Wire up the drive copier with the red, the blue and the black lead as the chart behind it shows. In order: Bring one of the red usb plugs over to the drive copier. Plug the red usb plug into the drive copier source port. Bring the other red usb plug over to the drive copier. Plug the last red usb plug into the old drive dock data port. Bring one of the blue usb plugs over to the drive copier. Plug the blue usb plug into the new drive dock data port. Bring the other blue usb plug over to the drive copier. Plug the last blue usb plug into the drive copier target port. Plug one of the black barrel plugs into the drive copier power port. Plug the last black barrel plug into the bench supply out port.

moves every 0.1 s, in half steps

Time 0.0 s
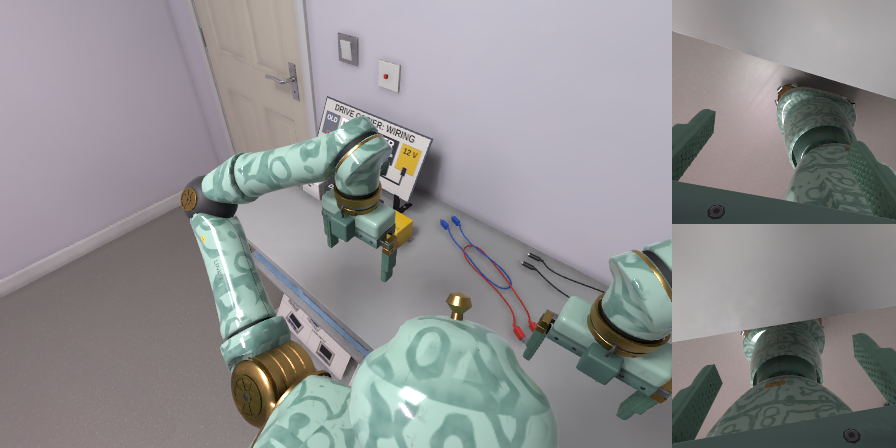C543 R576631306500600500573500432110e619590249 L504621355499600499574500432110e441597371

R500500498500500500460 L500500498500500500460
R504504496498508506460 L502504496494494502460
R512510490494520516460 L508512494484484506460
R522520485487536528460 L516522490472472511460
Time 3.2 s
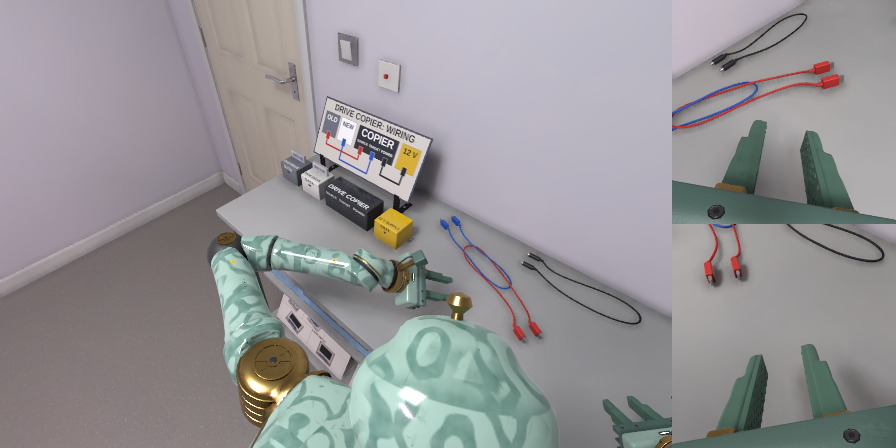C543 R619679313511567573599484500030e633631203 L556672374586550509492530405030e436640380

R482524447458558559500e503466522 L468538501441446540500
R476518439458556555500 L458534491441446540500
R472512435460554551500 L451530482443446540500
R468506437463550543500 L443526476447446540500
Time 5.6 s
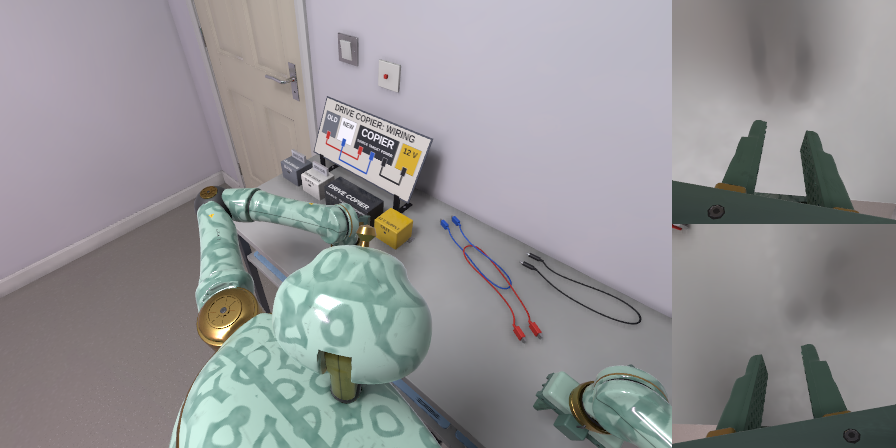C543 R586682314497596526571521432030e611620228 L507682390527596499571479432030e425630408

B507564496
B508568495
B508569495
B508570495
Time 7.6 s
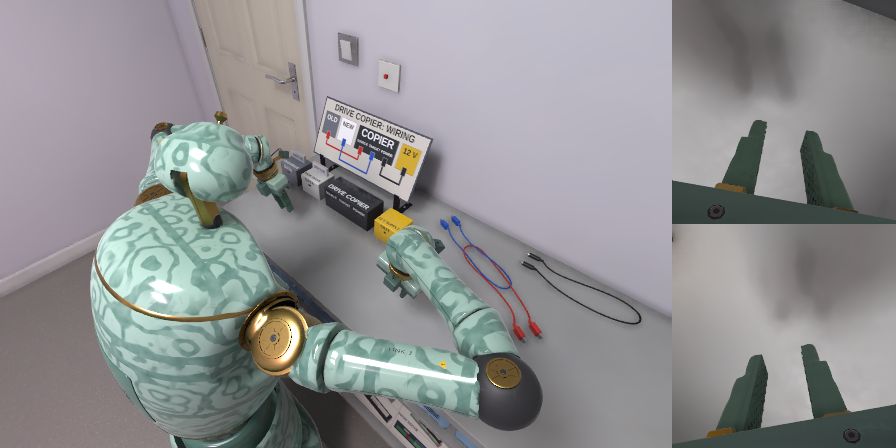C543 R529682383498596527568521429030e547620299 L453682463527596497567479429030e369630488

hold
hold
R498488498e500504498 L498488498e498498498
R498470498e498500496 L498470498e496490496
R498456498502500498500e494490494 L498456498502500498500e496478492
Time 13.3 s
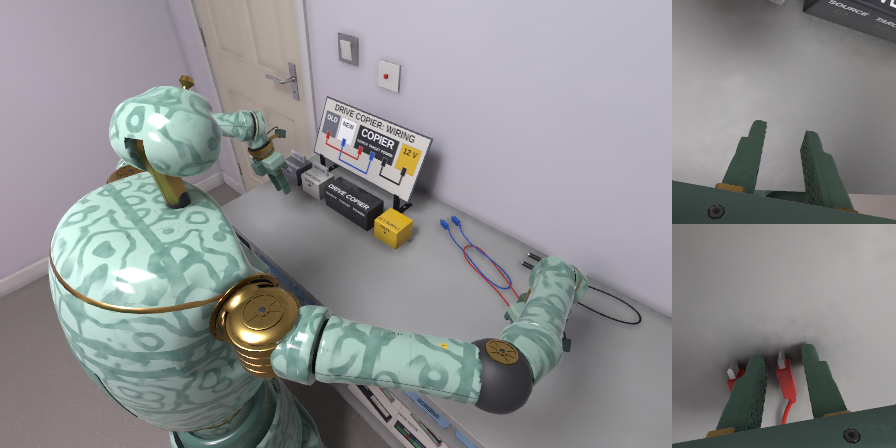C543 R595694353501600499402501480030e546620304 L453664463526596497567479429030e369618484

hold
hold
hold
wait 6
R498476502500498502500 L498498500502500500506
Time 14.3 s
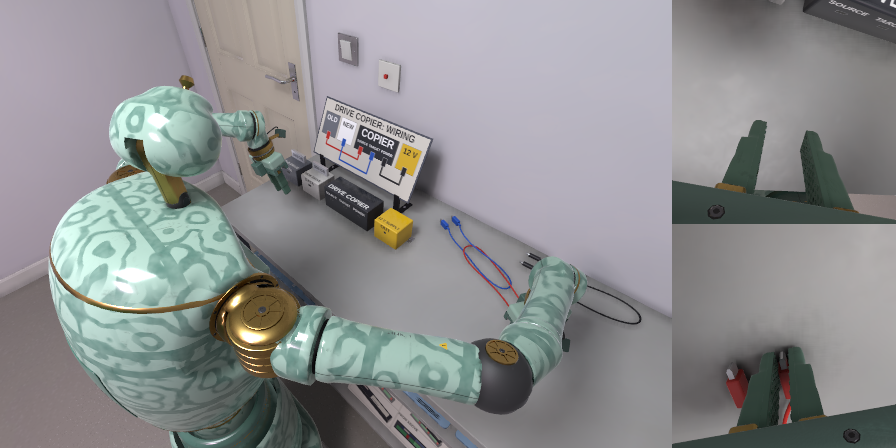C543 R595694354501600499402501480010e546620304 L453664463526596497567479429030e369618484

R492450504502492502500
R470430515508472504500
R445424528514454508500
R431428536518444511500
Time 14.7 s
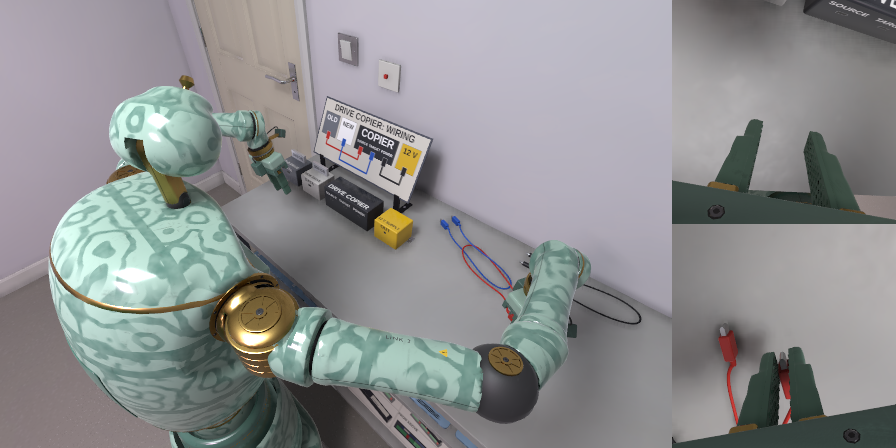C543 R589681357497600505408499462010e545616299 L453664463526596498567480429036e369618484

R421442542520440511500
R408466549522438511500 L500500498
R398484555524436509500
R394496559528436505500
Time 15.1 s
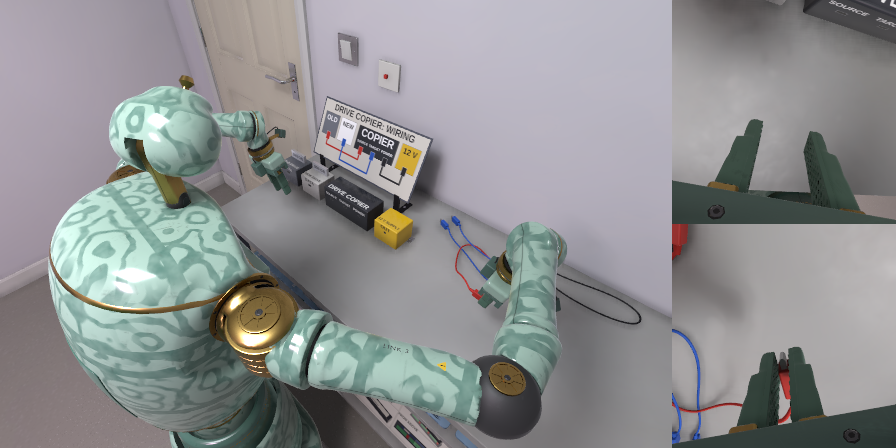C543 R571673368485598517434503425010e544616295 L453664463526596498567480429036e369618484

R392498559530438503500e498506494 L502498496498500498500
R390498559530438501500 L517500481496500494500
R390498561532436499500 L533504461492498488500
R390502561534436497500 L556506436489498480500
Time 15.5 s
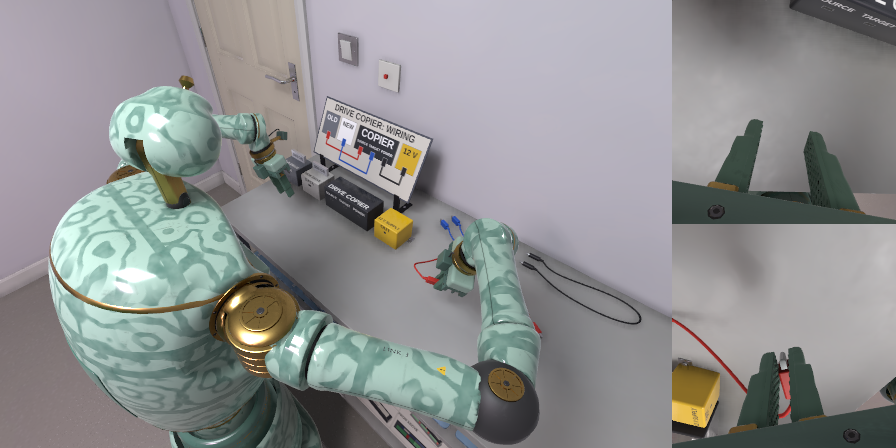C543 R548673380475592528474522406010e544618295 L457665459531595495567475430036e371619485

R390500561536438495500 L573506414485498474500
R394500563538442495500 L579506404483496471500
R400500567540444493500 L581506402483494469500
R410500573540448491500 L581506404483494469500
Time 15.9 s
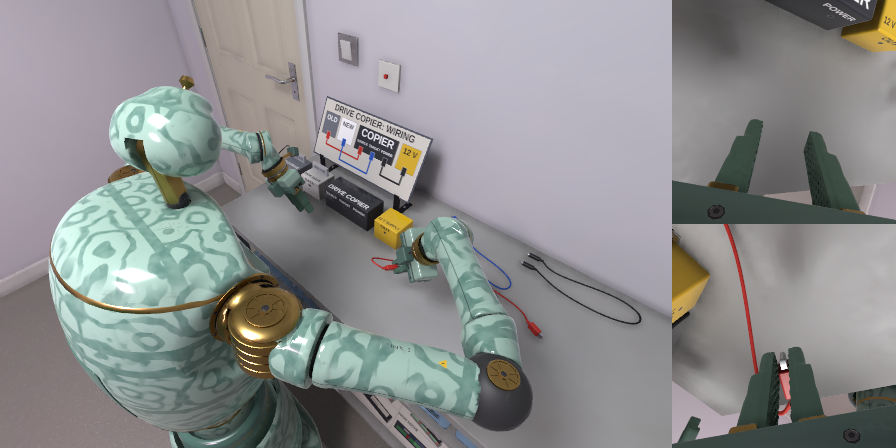C543 R526673394463585539517547413010e545623301 L473667440549586486562454436036e385626485

R420502580540454491500 L581506404481496469500
R428502580540460491500e506532556 L577506408483496471500
R436500576538468493500e502530554 L571506414483494473500
R448500558530478495500 L556504432487494478500
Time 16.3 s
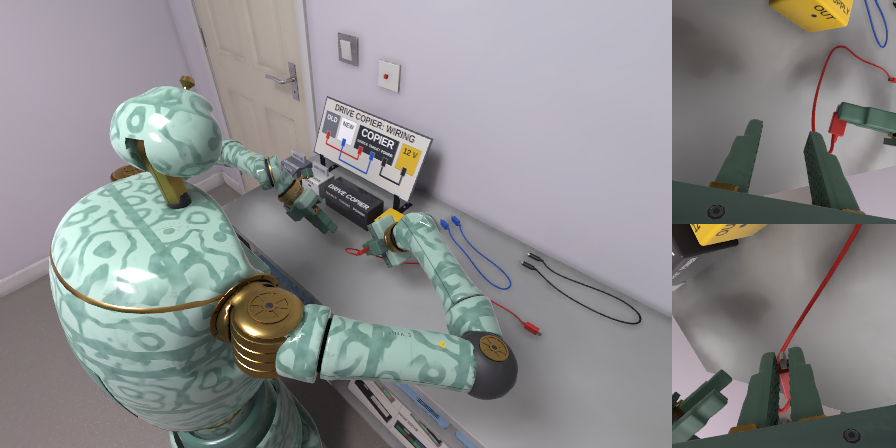C543 R510674411455575549544566439010e547629313 L490668420565573478553435445036e402638481

R463500541520486497500 L537500453490496484500
R479500521512492496500 L519500475
L506500492498500496500
hold
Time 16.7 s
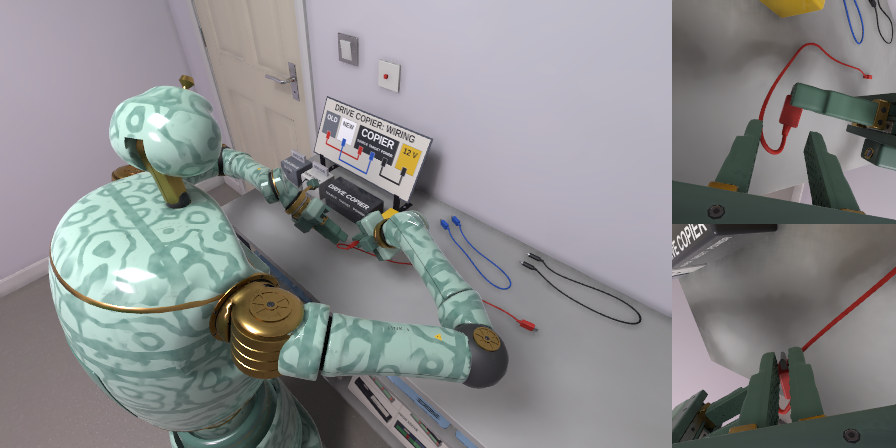C543 R505674417453571553549571449010e546632317 L495669414570567476549429449036e407644478

hold
hold
hold
hold
L516508492502506498486
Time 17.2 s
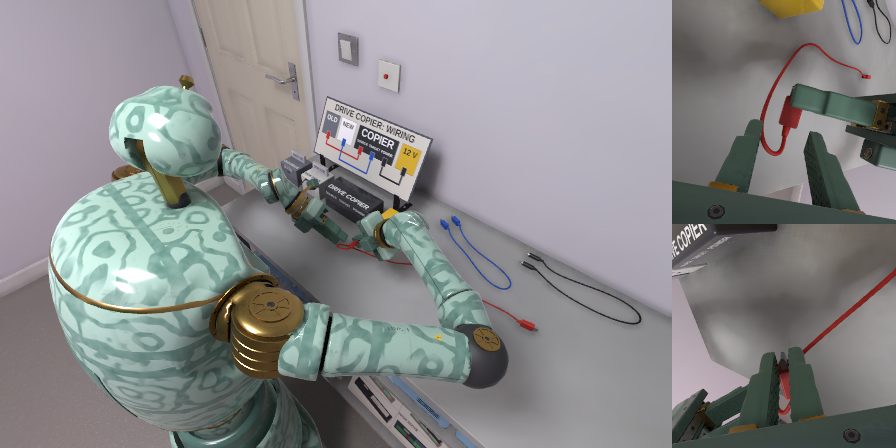C543 R505674416453571553549571449010e546632317 L495669414571566475549429449035e406644478

L530516489504512496500
L532520487504510498500
L524520489
L512512492
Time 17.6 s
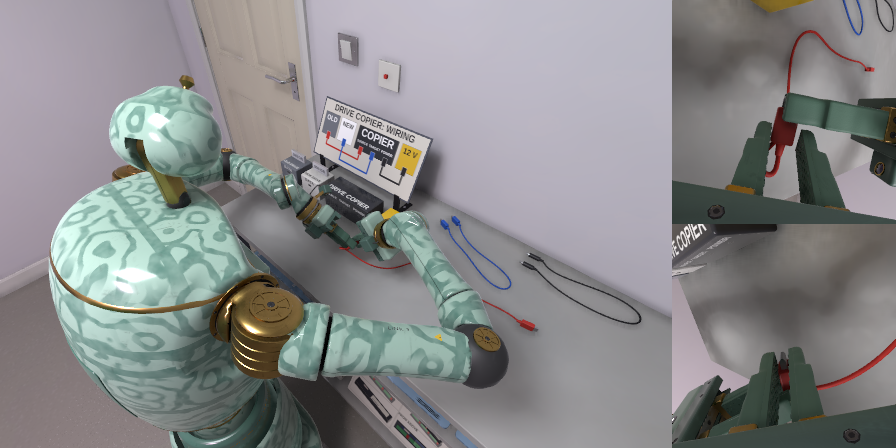C543 R505674416453571553549571449010e546632317 L502673411570566473545430445022e411647476

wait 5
L498498500
hold
hold
hold
L502502500
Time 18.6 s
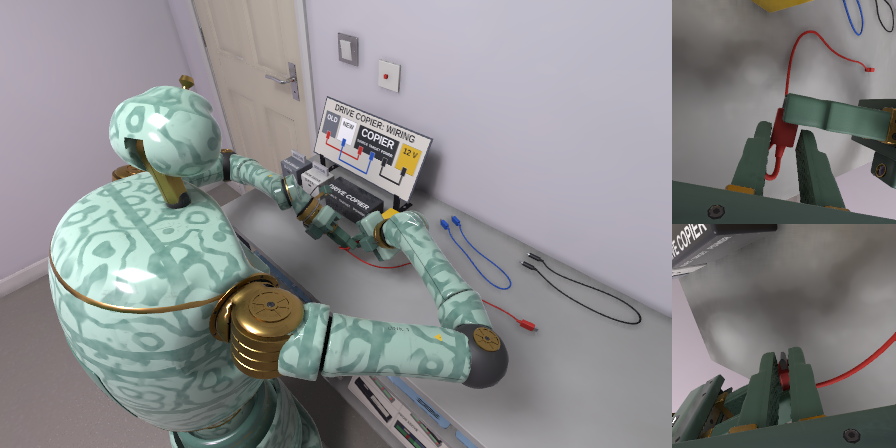C543 R505674416453571553549571449010e546632317 L502673411570566473545430445022e411647476

L504504500500502500500
hold
hold
hold
L500498500500500500478
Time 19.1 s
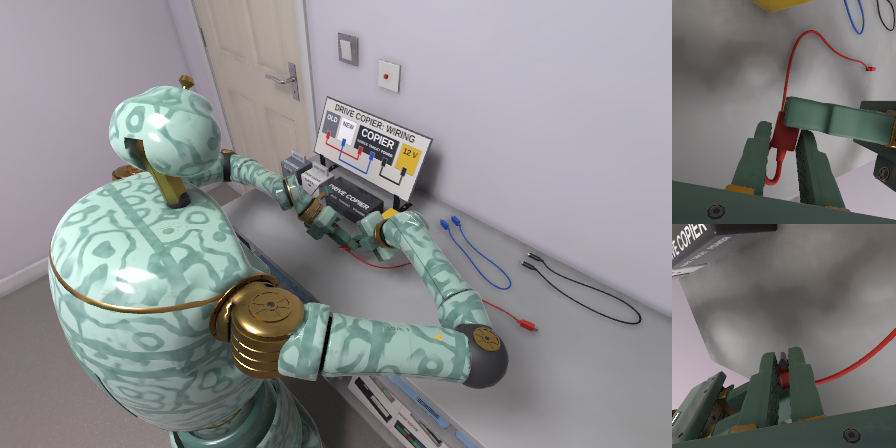C543 R505674416453571553549571449010e546632317 L502674411570566472544430444022e411647475

hold
hold
hold
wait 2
R498500500500500500520
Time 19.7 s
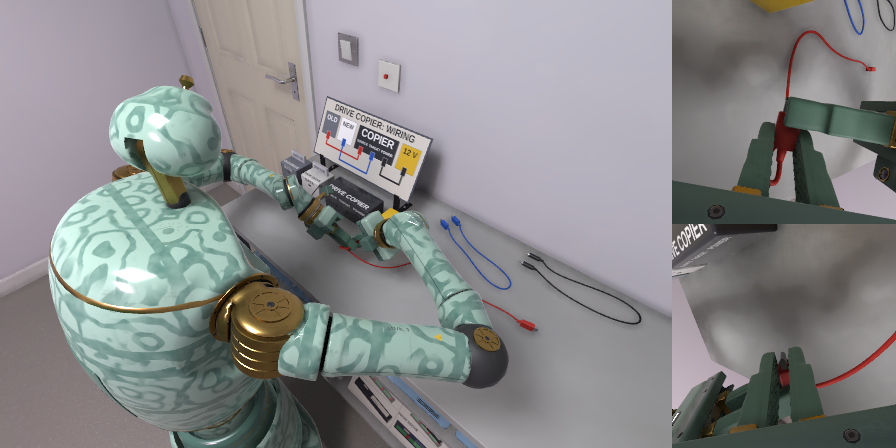C543 R505674416453571553549571449010e546632317 L502674412570566472544430444017e411647475

hold
hold
hold
R506490492
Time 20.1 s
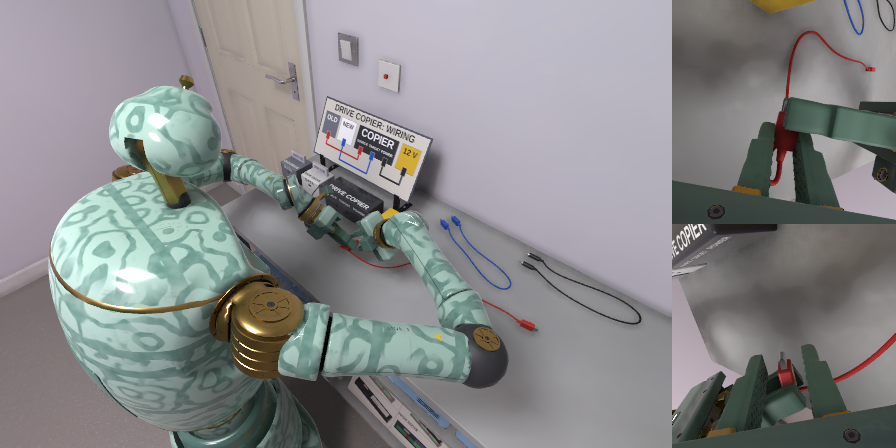C543 R505674416453571553549571449030e546632317 L502674412570566472544430445017e411647476

R517474481
R527464461494502492500
R538464439485504478500
R544470423477506465500 L492500510502500502500
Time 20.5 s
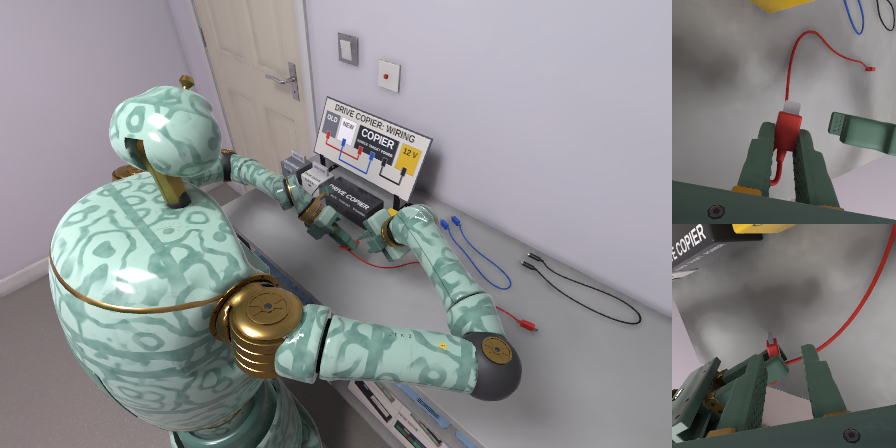C543 R512667406462579548555561443030e547626310 L502674412570566472545430444017e411647475

R542480419471508457500 L481500527508500508500
R538488425469508457500 L468500551514498514500
R532492437473506461500 L456502575519498519500
R526494451479504469500 L445504590523498523500
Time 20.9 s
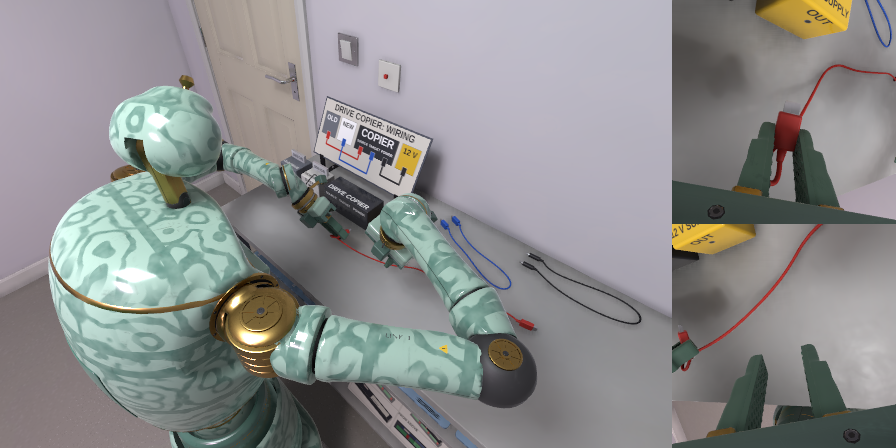C543 R520664392490594533566531431030e546616304 L495674425562576481552442438017e406640480

R519496463485502478500 L441504596525498525500
R511498476490500486500 L441504598527496527500
R504498490 L441502598527496527500
R500500498498500498500 L443506600527496527500
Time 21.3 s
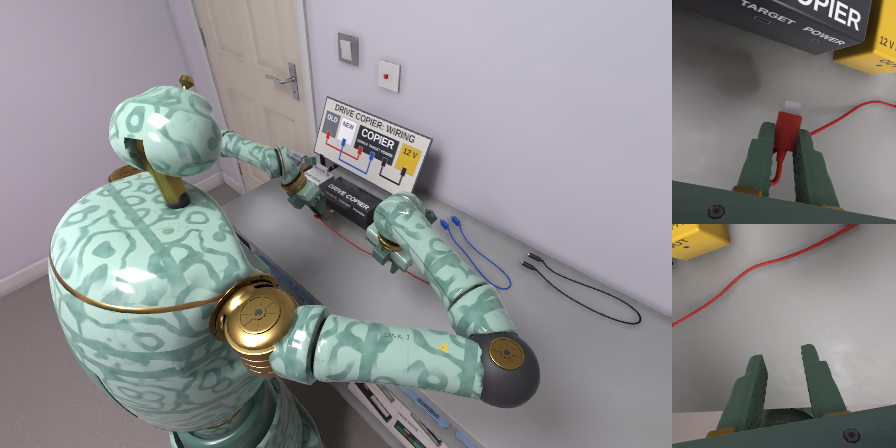C543 R523664387498596528567522429030e546613303 L482675446548588498562465430017e396630484

L447512600529496527500
L467522589529496527500
L498536566527494525500
L517542543521496521500
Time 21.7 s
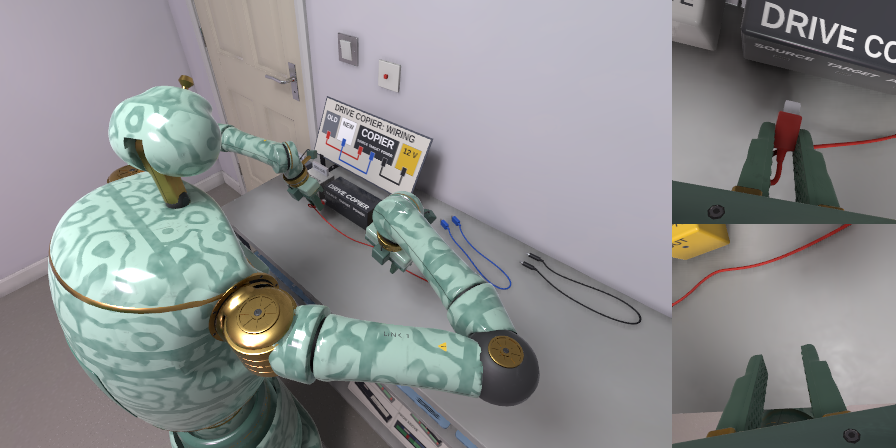C543 R522664387499596528567521429030e546613304 L478681462531594517568491427017e395626485

L519536527516498514500
L514524514512498508500
hold
R500498498
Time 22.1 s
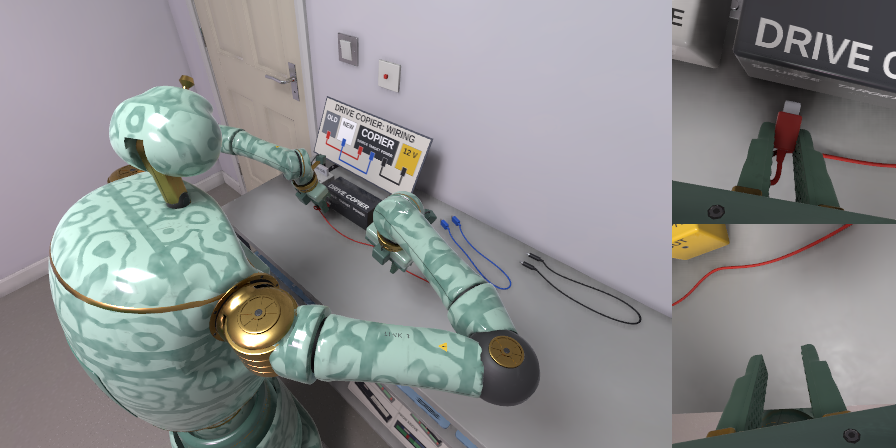C543 R522664388499596528568521429030e546613304 L480686465525594524569500428017e402627484

hold
hold
L498498506
L498498510
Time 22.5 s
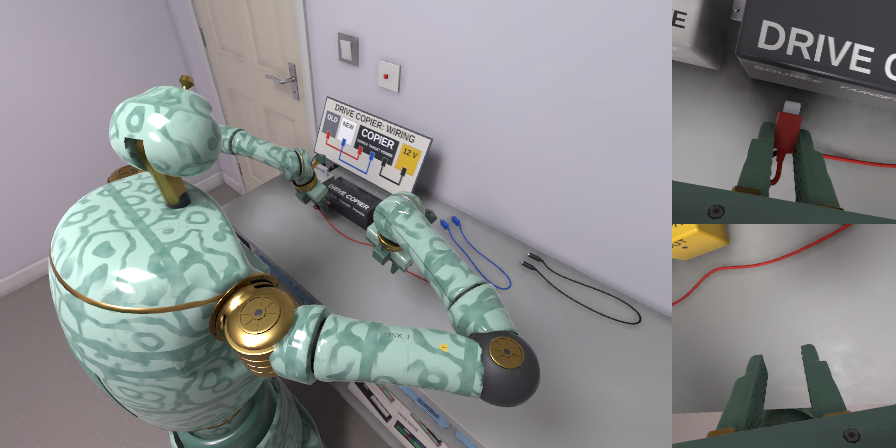C543 R523664387499596528567521429030e546613304 L480685466525594524569500428017e401627484

L500498512
L502498514
L502498512
L502498508
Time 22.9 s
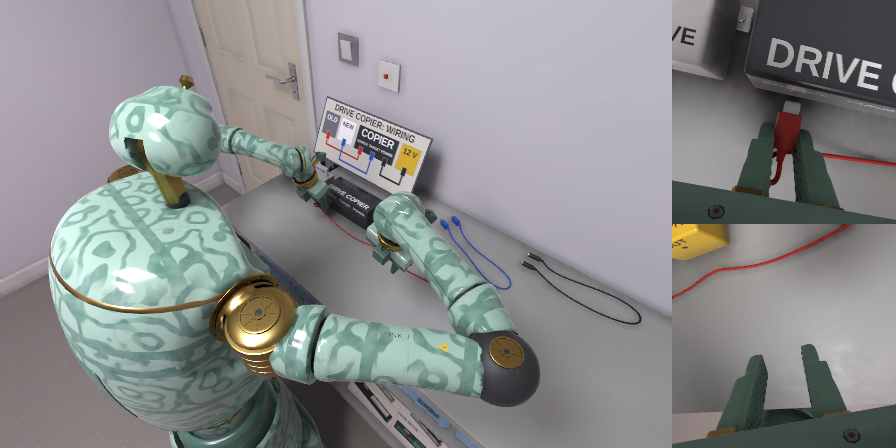C543 R523664387499596528567521429030e546613304 L481685469525594524569500428017e400627484

L504500506
L506502506
L504502504
L504502504
